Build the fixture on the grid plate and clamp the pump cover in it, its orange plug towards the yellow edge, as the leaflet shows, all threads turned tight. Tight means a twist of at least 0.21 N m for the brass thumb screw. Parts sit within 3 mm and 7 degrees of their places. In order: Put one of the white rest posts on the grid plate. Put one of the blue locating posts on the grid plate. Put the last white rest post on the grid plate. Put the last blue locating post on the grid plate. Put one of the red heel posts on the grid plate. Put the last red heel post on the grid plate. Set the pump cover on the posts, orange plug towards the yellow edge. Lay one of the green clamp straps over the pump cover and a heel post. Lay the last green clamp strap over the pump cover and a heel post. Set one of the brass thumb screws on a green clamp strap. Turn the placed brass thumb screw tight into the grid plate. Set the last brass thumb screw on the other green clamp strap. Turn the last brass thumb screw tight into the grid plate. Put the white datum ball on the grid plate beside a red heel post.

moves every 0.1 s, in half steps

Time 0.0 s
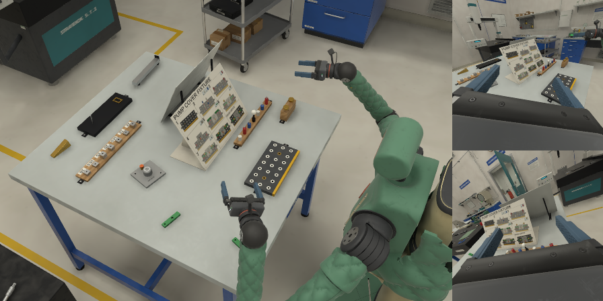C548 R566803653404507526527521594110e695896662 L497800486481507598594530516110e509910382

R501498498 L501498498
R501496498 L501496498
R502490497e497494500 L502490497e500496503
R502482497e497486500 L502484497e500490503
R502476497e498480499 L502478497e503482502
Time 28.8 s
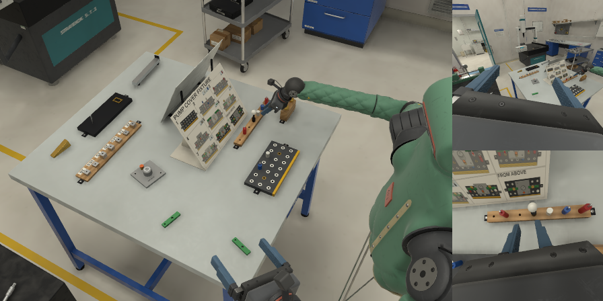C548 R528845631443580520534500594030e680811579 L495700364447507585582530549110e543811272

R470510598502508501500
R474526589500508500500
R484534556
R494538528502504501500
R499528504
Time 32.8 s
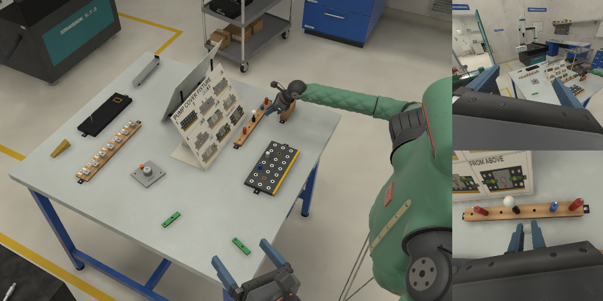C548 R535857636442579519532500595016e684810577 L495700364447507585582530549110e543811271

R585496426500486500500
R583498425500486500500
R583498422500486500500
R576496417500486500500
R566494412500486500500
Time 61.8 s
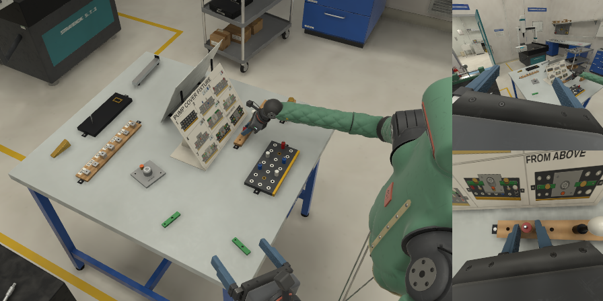C548 R505866616442580517529500596030e659826574 L495700364447507585582530549110e543811271

R501496498502500501470
R501496498
hold
hold
hold
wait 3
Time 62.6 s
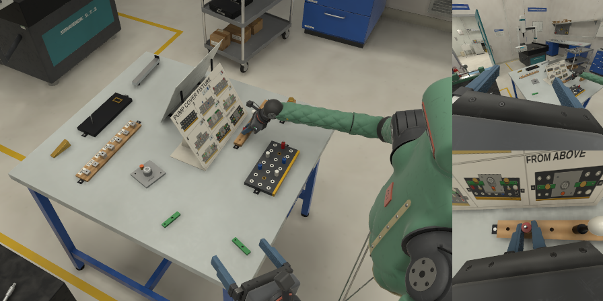C548 R505866616442579518529500596016e659826574 L495700364447507585582530549110e543811271

R501478498
R502458494500498500500
R506446476500494500500
R509444452500490500500
R514456423500484500500
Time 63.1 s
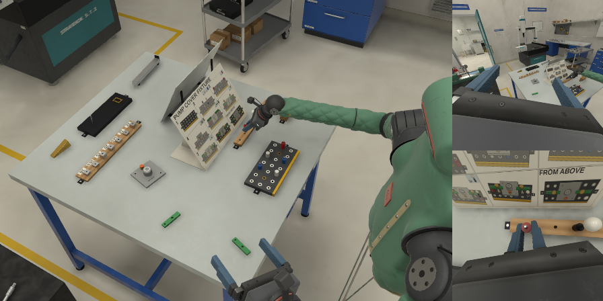C548 R506856611441579516526500597016e662823576 L495700364447507585582530548110e543811271

R517474402500482500500
R519484391500480500500
R519488391498480499500
R520488389498480499500
R520490389499480502500
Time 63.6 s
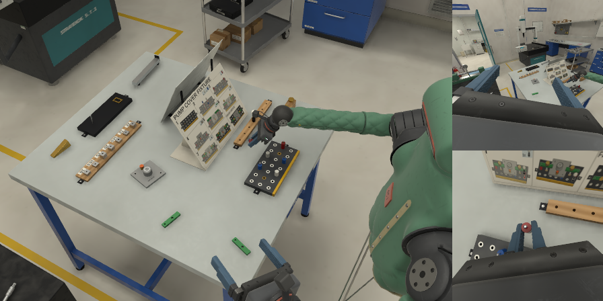C548 R511852580440580504506500600016e669822574 L495700364447507585582530549110e543811271

R519490391499480502500
R521488390500480500500
R521488390500480500500
R520492389500480500500
R519502393499480502500
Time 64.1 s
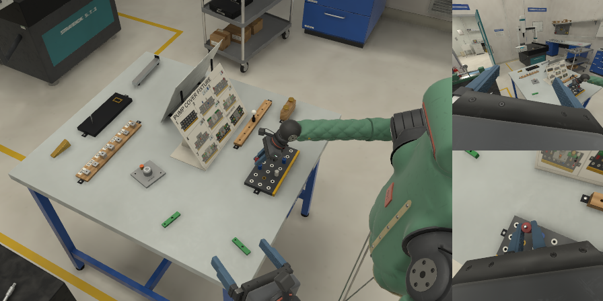C548 R516850550440579493488499599016e673823571 L495700364447507585582530549110e543811271

R518516401497480500500
R514532430498484499500
R511542460500488500500
R507534485
R502520497
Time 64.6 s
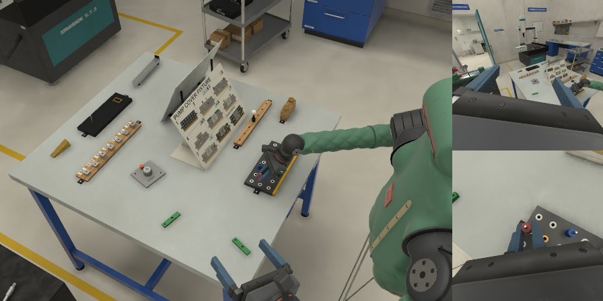C548 R519859537441579486478500597016e675825568 L495700364447507585582530549110e543811271

R502510501
R502506501
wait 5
R502498501
hold
hold
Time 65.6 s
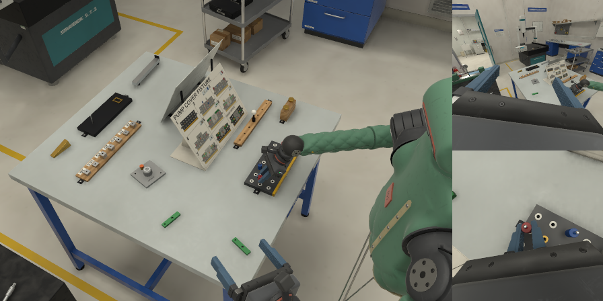C548 R519860537441579486478500597016e675826567 L495700364447507585582530549110e543811271

hold
R503504500
R503510500
R503512500
R503514500
R503516500
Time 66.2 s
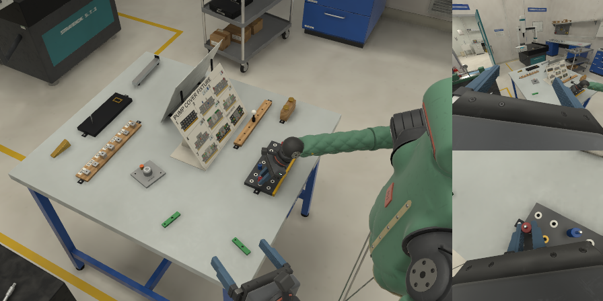C548 R519863537441579486478500597016e676827567 L495700364447507585582530549110e543811271

R503518500
R502512501
hold
hold
hold
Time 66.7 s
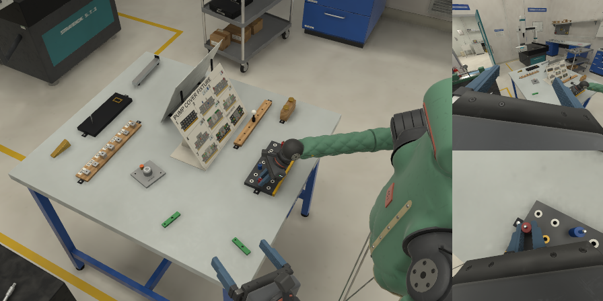C548 R519865537440579486478500597016e676827566 L495700364447507585582530549110e543811272

R503502500500500500514
hold
hold
hold
hold
hold
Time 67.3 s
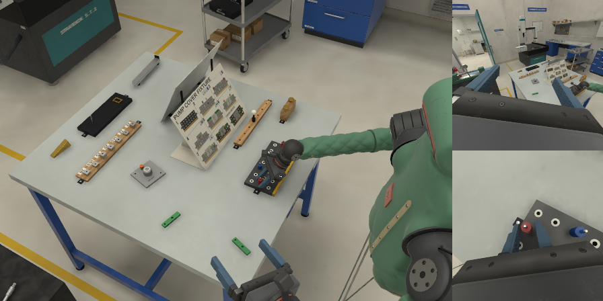C548 R519866537440579486478500597030e676827565 L494700364447507585582530549110e543811271

R500478500500502500500
R494458501500506500500
R466446499500514500500
R434446497500522500503
R410462496500526500500
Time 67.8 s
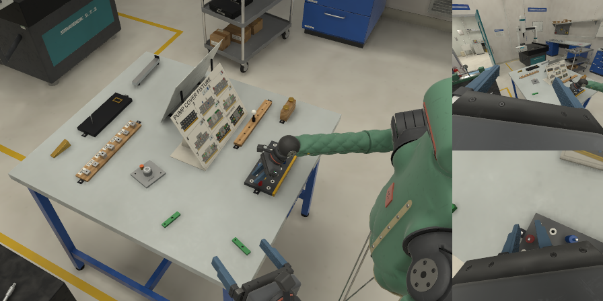C548 R512856537439579492487500599030e667833564 L495700364447507585582530549110e543811271

R398480495502528501506
R395490495502528501500
R394492494500528503503
R398494495500528503500
R403494498502528501503
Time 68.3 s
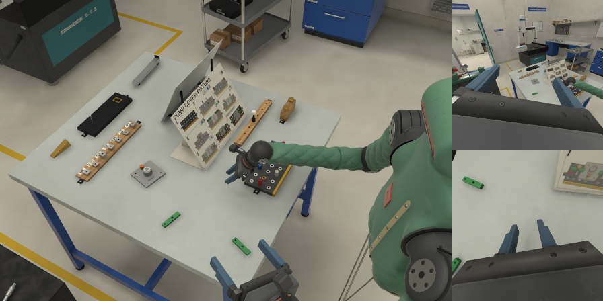C548 R483854536439579508513500599039e636849551 L494700364447507585582530549110e543810271

R408494502502526501500e385510482
R416496504502522501500e399456559
R419496511500522503500e398418606
R417496517499522502500e392406601
R411498520499524502505e381410575
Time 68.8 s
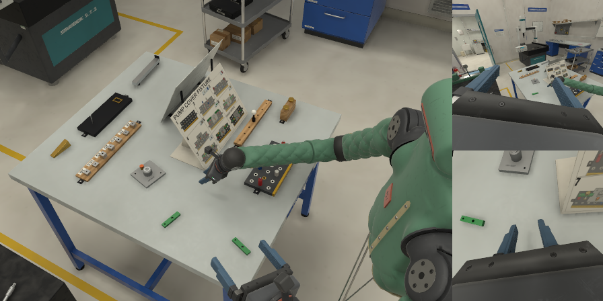C548 R460853536441578522533499594042e607837564 L494700363447507585582530549110e543810271

R405496525500526500500e378420547
R405496528500526500503e379432523
R403492531499528502500e382440505
R405492535499528502500e386448491
R404494540500526503500e389454477
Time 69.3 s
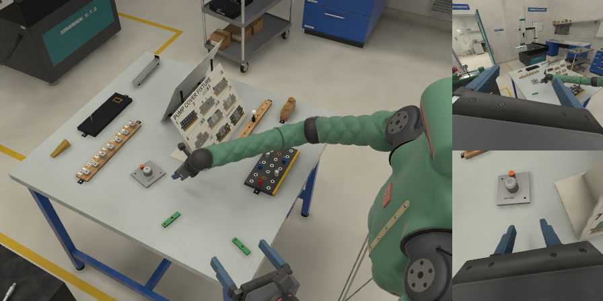C548 R431853544449577537558499581050e577819570 L494700364447507585582530549110e543810271

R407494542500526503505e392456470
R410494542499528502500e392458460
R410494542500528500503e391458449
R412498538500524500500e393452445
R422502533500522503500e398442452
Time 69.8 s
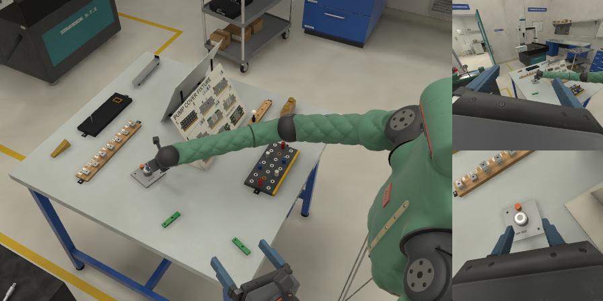C548 R405853556460577549577499564058e550806561 L494700364447507585582530549110e543810271

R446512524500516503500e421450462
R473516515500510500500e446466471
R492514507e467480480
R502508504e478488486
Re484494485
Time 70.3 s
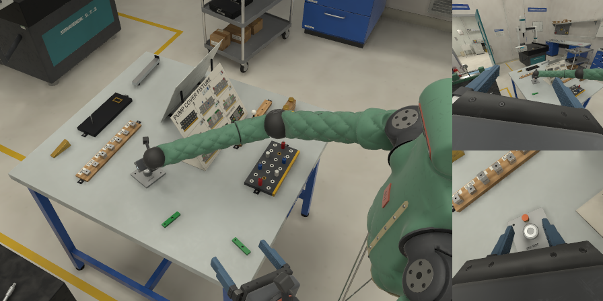C548 R396856559464576553582500557058e540797558 L494700364447507585582530549110e543810271

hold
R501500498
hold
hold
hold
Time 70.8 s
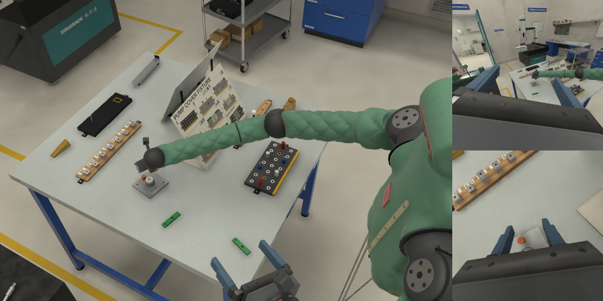C548 R396857559464577553582500557058e540797558 L494700363447507585582530549110e543810271

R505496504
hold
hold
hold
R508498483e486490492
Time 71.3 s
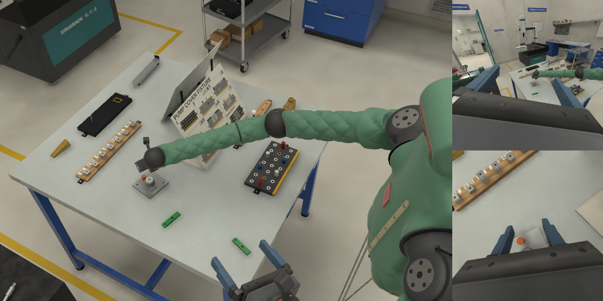C548 R397856559464577553582500557058e540797558 L495700364447507585582530549110e543810271

R514498465500496500500e487482500
R519496449500492500500e488474506
R521496440499492502500e485468506
R519496452499494502500e483472502
R513498470498496499500e485484493
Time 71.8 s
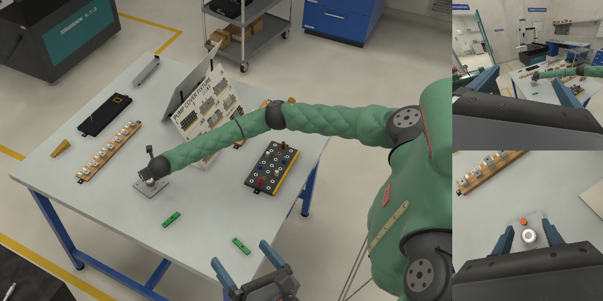C548 R401856547460576551579500561058e540790563 L495700363447507585582530549110e543810271

R508500486e485496486
R504498495e487500485
R503496500500500500500
hold
hold
R503498502
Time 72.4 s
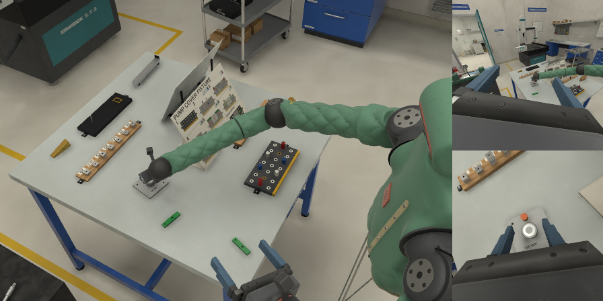C548 R401856544460576551578500562058e539788564 L494700364447507585582530549110e543810271

hold
hold
hold
R500512503
R498528503500502500500
R499536502
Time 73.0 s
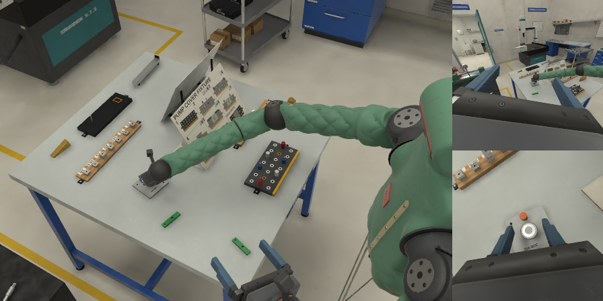C548 R401861545461577551579500561058e539790562 L495700364447507585582530549110e543810271

R502536501
R505532504e486512476
R503526502e483502479
R502512501
hold
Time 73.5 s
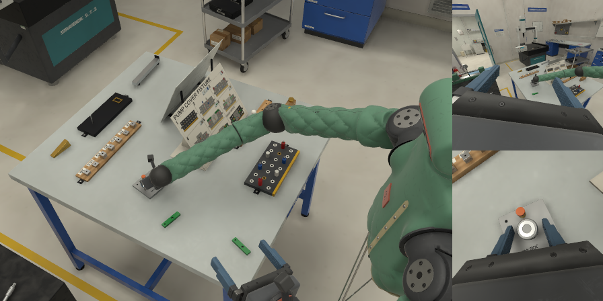C548 R401868545461576551579500561058e538791560 L494700364447507585582530549110e543810271

hold
R504496501500500500460
R503498502500500500460
R502498501499500502460
R502498501499500502460
R503496500500500500490
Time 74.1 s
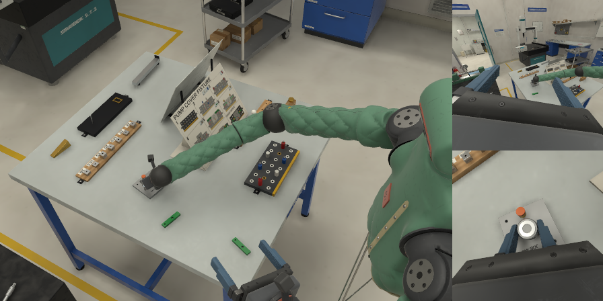C548 R401868545461576551579500561039e538791560 L494700364447507585582530549110e543810271

R503496500500500500490
R502496501500500500490
hold
hold
hold
R504496501
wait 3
R504482501500494500500
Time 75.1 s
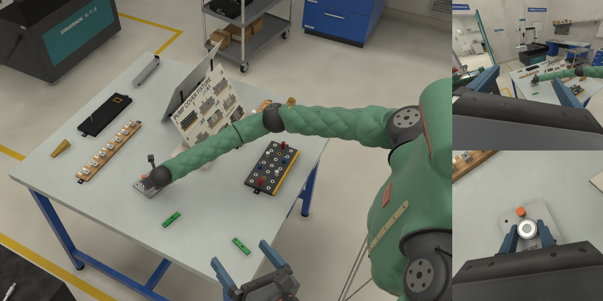C548 R401868545461576551579500561039e538791560 L494700364447507585582530549110e543810271

R508466499500488500500
R523460500499478502500
R538462496499468502500
R548470497500462500500
R552476495500460500500
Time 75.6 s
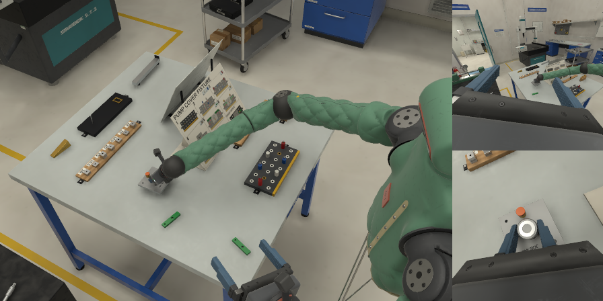C548 R409860543448576538559500580039e548787573 L495700364447507585582530549110e543810271

R553484493500462500500
R553486493500462500500
R556488493500460500500e547476544
R555488494500460500500e547476541
R556488493500462500500e545476537
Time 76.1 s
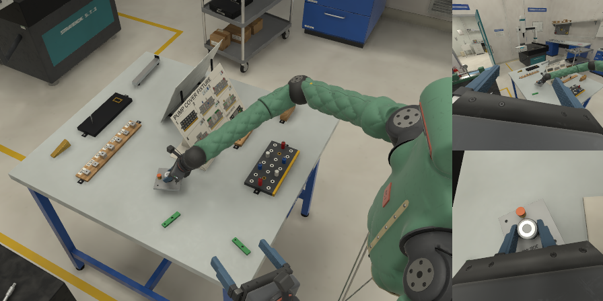C548 R423857542438577518527500596039e564780588 L494700364447507585582530549110e543810271

R557488491499462502500e543474536
R557486491499460502500
R559486492500460500500
R558486494500462500500
R558486494500460500500
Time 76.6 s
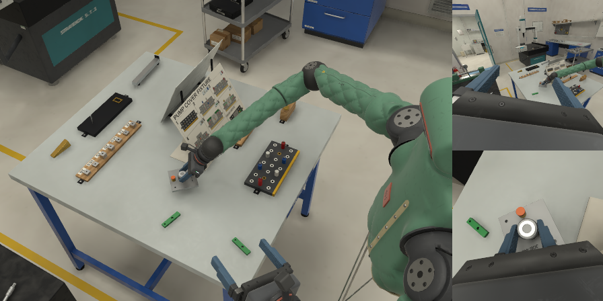C548 R437855540436577497495500600039e578772598 L495700364447507585582530549110e543810271

R558486494500460500500
R559486495500462500500e527460521
R559486495499462502500e525458520
R560484498499460502500
R558486500500460500500
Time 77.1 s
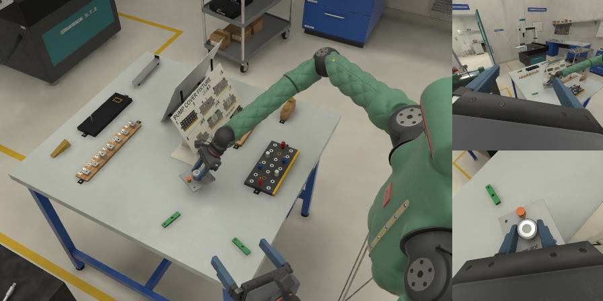C548 R454853539442576472456500590039e589761606 L495700364447507585582530549110e543811271

R560486501500462500500
R560486501500462500500
R562486502500460500500
R562486505500460500500
R562486505499460502500
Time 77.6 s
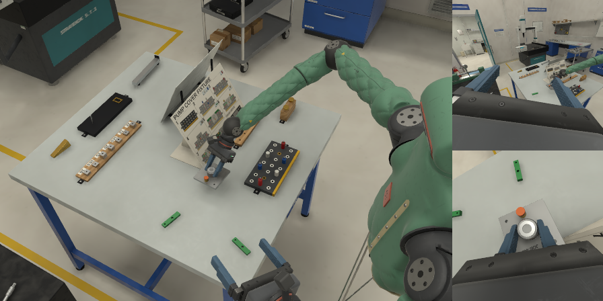C548 R470850540456577453427500569039e600755609 L495700364447507585582530549110e543810271

R561484506499460502500
R561486509500462500500
R560486511500462500500
R561488512500460500500
R559486512500460500500
